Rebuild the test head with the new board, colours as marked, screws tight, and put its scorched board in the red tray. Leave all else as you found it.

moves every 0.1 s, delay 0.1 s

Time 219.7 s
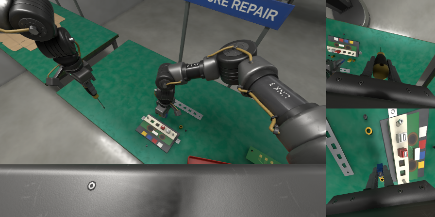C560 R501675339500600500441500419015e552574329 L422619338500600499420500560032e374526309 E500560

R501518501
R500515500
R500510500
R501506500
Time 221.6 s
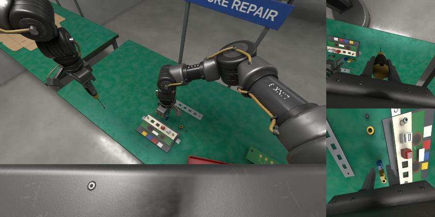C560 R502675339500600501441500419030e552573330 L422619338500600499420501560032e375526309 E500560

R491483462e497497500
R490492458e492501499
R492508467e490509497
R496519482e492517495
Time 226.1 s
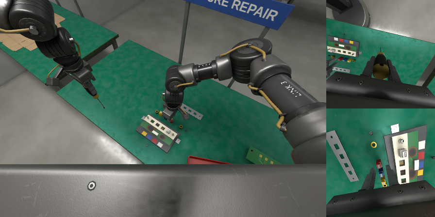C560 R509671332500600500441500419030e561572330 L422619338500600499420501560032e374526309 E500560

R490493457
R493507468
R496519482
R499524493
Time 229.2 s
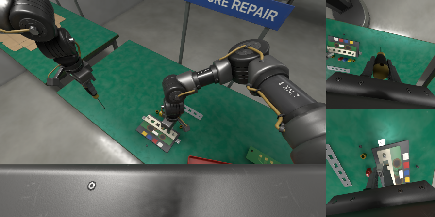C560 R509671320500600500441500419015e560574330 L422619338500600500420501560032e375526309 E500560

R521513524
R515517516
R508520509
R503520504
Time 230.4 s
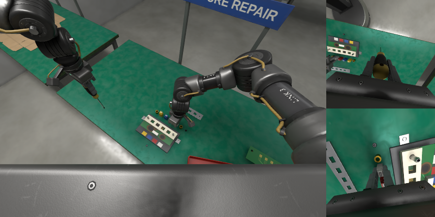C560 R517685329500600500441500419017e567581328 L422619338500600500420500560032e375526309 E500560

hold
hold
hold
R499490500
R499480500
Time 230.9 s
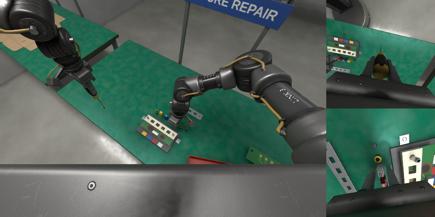C560 R517685329500600500441500419030e567581328 L422619338500600500420500560032e375526309 E500560

R496470499500500500503
R490468496500500500515
R471480491
R455497487500499500523e456501499
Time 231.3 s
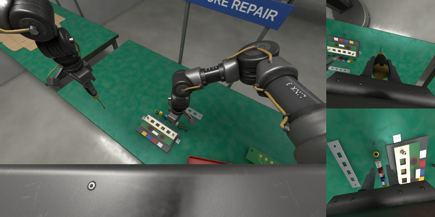C560 R513673329500600501441500419038e567574330 L422619338500600500420500560032e374526309 E500560

R451507486
R458509489
R474513493
R489517496
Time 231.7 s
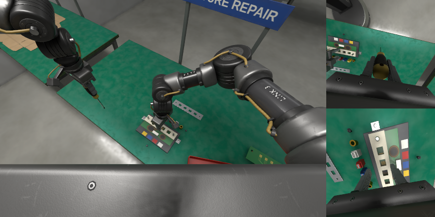C560 R495676324500600500442500419054e550577328 L423619338500600500420501560032e375526309 E500560

R498515499
R500510500
R500505500
hold
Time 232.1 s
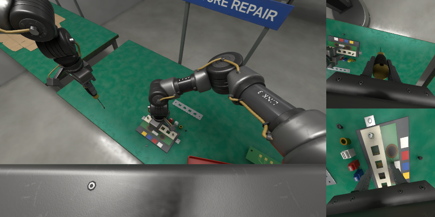C560 R493682323500600500442500419054e545581326 L422619338500600500420500560032e374526309 E500560

hold
R500500500500500500480
hold
hold
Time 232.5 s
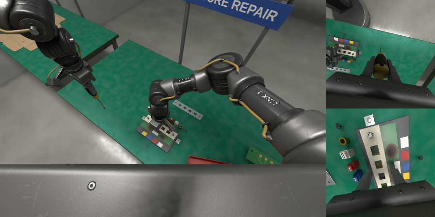C560 R493682323500600501442500419043e546582326 L422619338500600500420500560032e375526309 E500560

hold
hold
R501500500500500500492
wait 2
R501491499
R501482499
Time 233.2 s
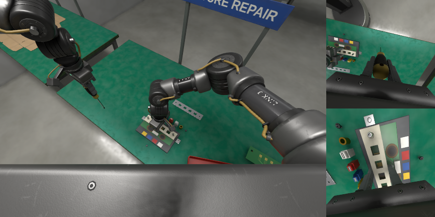C560 R494682323500600501442500419040e546582326 L422619338500600500420501560032e375526309 E500560

R501471500e502479507
R502467500e504475508
R510472507
R519484517
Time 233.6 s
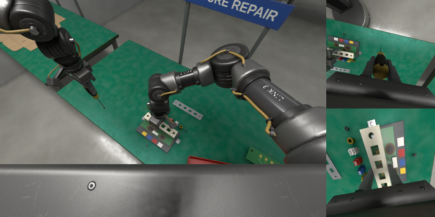C560 R494672323500600501442500419040e547574328 L422619338500600499420501560032e375526309 E500560

R529496527
R535503533
R538507535
R537507533
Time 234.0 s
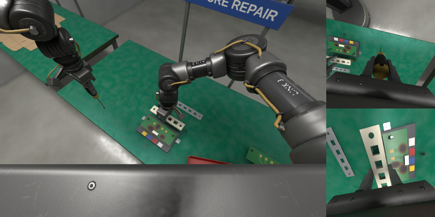C560 R504668333500600500442500419040e558570331 L422619338500600500420501560032e375526309 E500560

R534508529
R527511524e516502499
R516520515500501500500e504508498
R506527507
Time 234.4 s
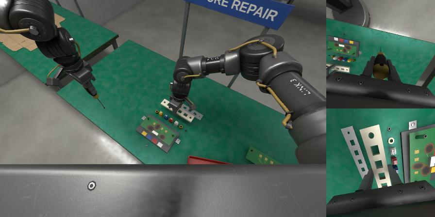C560 R518672345500600500442500419040e568571331 L422619338500600500420500560032e374526309 E500560

R501528501
R501524500
R501519499
R500515499
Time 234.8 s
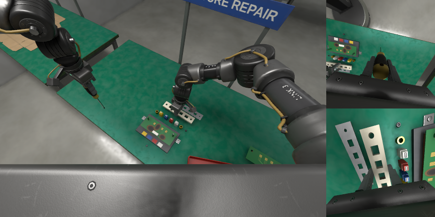C560 R520683347500600500441500419040e566578329 L422619338500600500420501560032e375526309 E500560

R500510500
R500506500
hold
R499501499500500500514
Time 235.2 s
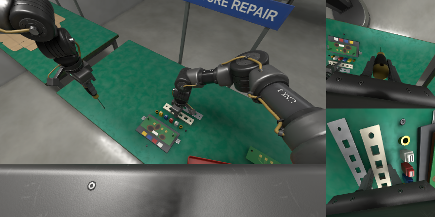C560 R520688347500600500441500419040e565581328 L422619338500600500420500560032e375526309 E500560

R499501500
hold
R500500500
hold
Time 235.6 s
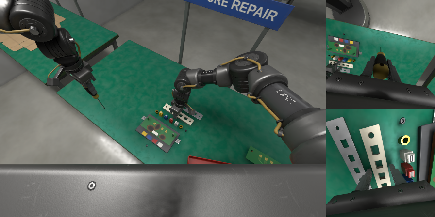C560 R520689347500600500441500419054e564582328 L422619338500600500420500560032e375526309 E500560

hold
R500492500
R501483499
R498473497
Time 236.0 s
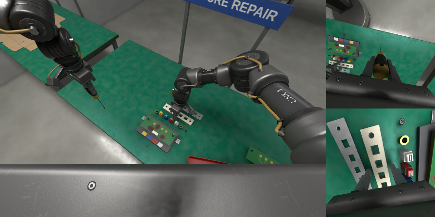C560 R520687347500600500441500419054e565581328 L422619338500600499420501560032e375526309 E500560

R493469493500500500512e503478506
R483475483e493483505
R471485472500500500520
R463495464
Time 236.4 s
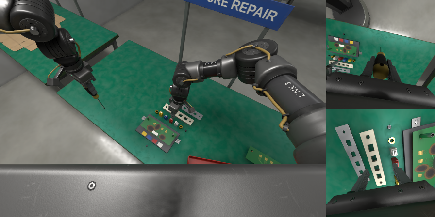C560 R515676342500600500441500419073e565573330 L422619338500600499420500560032e374526309 E500560

R459498462500500500510
R461500463
R464501465500500500506
R470504471
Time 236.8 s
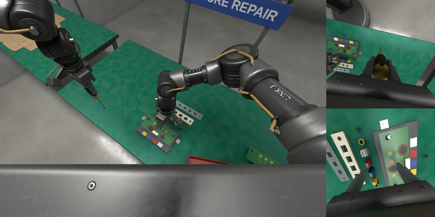C560 R499675327500600501441500419092e554576329 L422619338500600500420500560032e375526309 E500560

R479509479
R489514489e484510494
R496518496e491509495
R499515500
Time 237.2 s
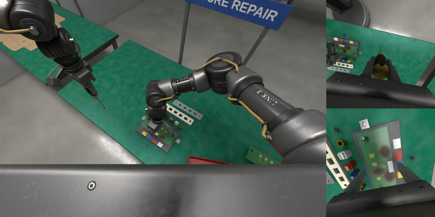C560 R491680320500600501441501419092e544581326 L422619338500600500420500560032e375526309 E500560

R500509500
R500504500500499500500
hold
hold
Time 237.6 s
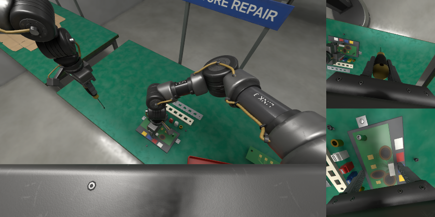C560 R491684320500600501442500419092e543583325 L422619338500600500420500560032e375526309 E500560

hold
R501500500500501500479
hold
R501500499500500500500
R500500500
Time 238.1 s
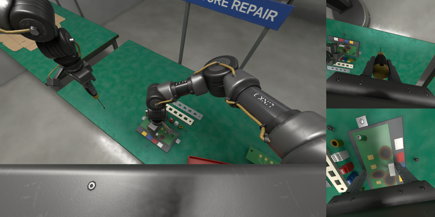C560 R491684320500600501441500419077e543583325 L422619338500600500420500560032e375526309 E500560

R500500500
R500500500500500500493
R500500500500500500504
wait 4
R500491500
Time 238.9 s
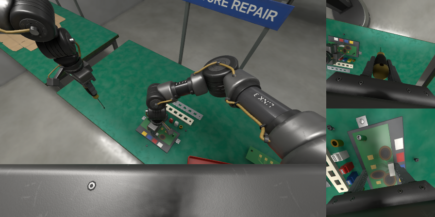C560 R491684320500600500441500419076e543583325 L422619338500600500420500560032e375526309 E500560

R500480500
R500469500
R503465498500499500500
R515471494500493500500 L500499499
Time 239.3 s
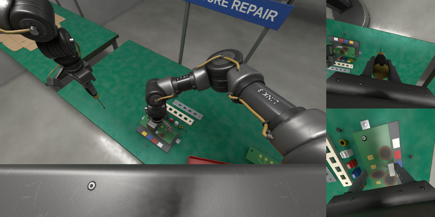C560 R491675320500600501442500419076e544579326 L422619338500600499420501560032e375526309 E500560

R531482489499487500500
R546493484499481500500e537489507 L501499500
R554500481500477500500
R558503480500475499500
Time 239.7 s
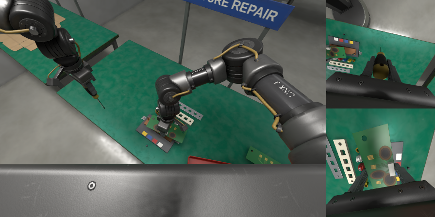C560 R505668315500600501460500409076e555572330 L422619338500600500420501560032e375526309 E500560

R557503479499475499500
R554502480499476499500
R549502482500478500500 L499500499
R540502486500482500500e536498494
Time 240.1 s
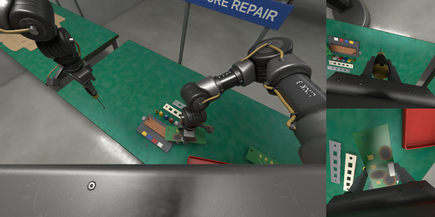C560 R528669307500600500494500400076e574572330 L422619338500600500420501560032e375526309 E500560

R530503489500487500500
R519504493500492500500 L501500500
R510505496
R504503499500499499500
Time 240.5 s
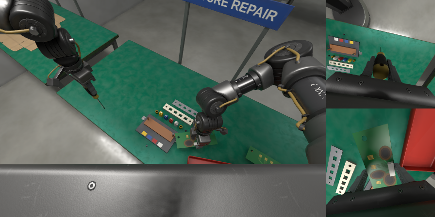C560 R539671303499600501511501401076e587572327 L422619338500600500420500560032e374526309 E500560

hold
R499500501
hold
L500499500
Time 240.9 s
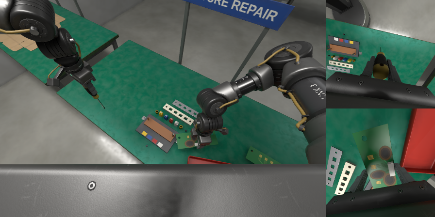C560 R539671303500600501511501401076e587573327 L422619338500600500420501560032e375526309 E500560

B497500496
B490500484
B481501464
R501499497 L501498497 B472502442
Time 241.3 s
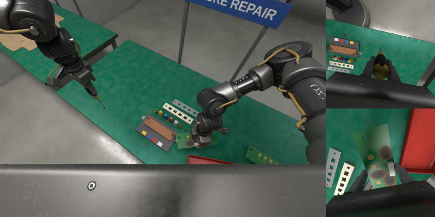C560 R539672302500600500511500401076e587573327 L422619338500600499420501560032e374526308 E500560

L504497497 B466503427
R504499497 B462503422
B463503425
B468503433
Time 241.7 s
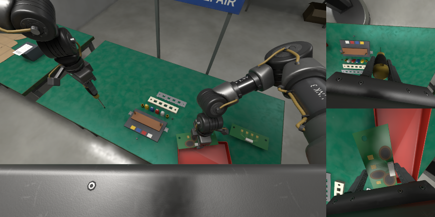C560 R539671302500600501511501401076e584573331 L423619339500600500420500560032e372526309 E500560

B476503447
L497501501 B486502468
R498501502499500500500
R498501503 L498501502
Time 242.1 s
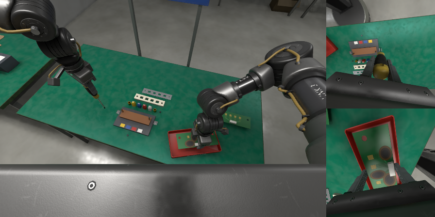C560 R539671303500600501511501401076e587573328 L423619339500600500420500560032e374526310 E500560

hold
hold
hold
hold
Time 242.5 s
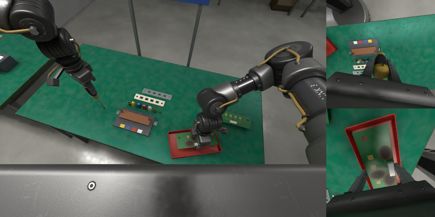C560 R539671302500600500511500401076e588573326 L422619338500600499420501560032e375526309 E500560

hold
hold
hold
hold
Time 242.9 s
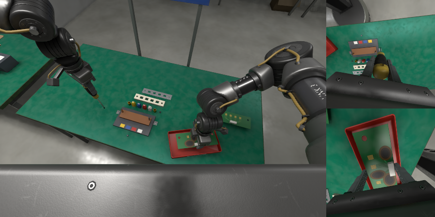C560 R539671302500600500511500401076e587573326 L422619338500600499420500560032e374526309 E500560

R498508500 B500500500
R496518501500499500500
R496526501
R497528501
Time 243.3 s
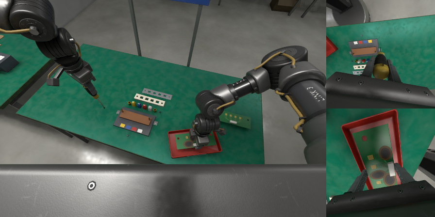C560 R538676303500600500512500401076e587576326 L422619338500600500420500560032e374526309 E500560

R498526500
R499522499
R500515499
R500509500500500500512
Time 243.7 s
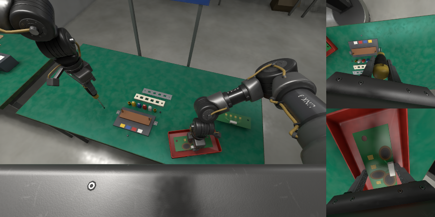C560 R538687303500600500512500401076e586584323 L422619338500600500420500560032e375526309 E500560

hold
R500501500
hold
hold
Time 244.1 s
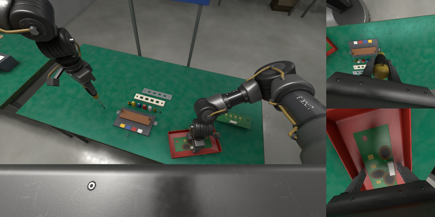C560 R538688303500600500512500401088e586586322 L422619338500600500420501560032e375526309 E500560

hold
R500491500
R500481500e500485506
R501469499e501476509
R504463498e503472509
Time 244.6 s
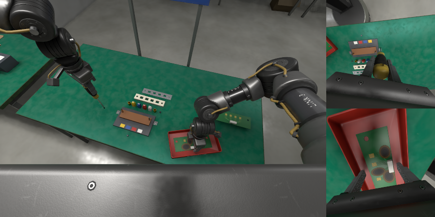C560 R538683303500600500512500401088e586584323 L422619338500600499420500560032e375526309 E500560

R511463496500501500500e510472506
R519469494500503500500e516474502
R531479491500507500500
R541487488500511500500
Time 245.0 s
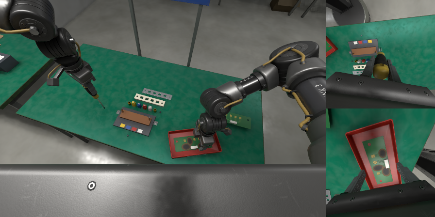C560 R543669301500600500509500400088e591572326 L422619338500600500420501560032e375526309 E500560

R550494485500514500500
R555498483500514500500
R556501482500514500500e570504453
R555501482500514500500
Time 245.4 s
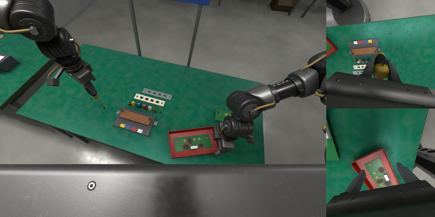C560 R564667295500600500490500401088e612569316 L422619338500600499420501560032e374526309 E500560

R557500482500514500500
R557500483500514500500
R556500483500514500500
R556500483500514500503
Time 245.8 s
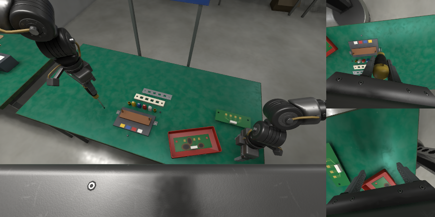C560 R587667288500600500470500405088e639568291 L422619338500600499420501560032e374526309 E500560

R556500483500514500500
R556500483500514500500
R556500483500514500500
R555500483500514500500
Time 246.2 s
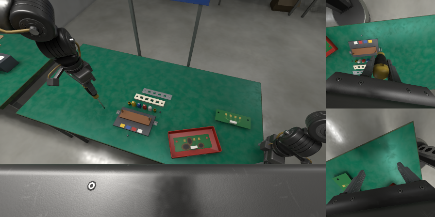C560 R610667281499600500451500413091e654561261 L422619338500600500420501560032e374526309 E500560

R548500485500513499500
R541500487500511499500
R530501491500509500500
R522501494500507500500
